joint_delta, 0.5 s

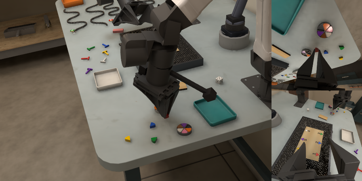R joints 8 4 131 43 33 70, 278 -100 105, -11 83 -54, 90 32 31, 75. L joints 2 6 119 45 79 -51, 359 288 29, 16 -20 -97, 81 58 2, 12. Camera 565 913 582, -17 -79 -58, -95 28 -10

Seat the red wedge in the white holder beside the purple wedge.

L618505432577644728498
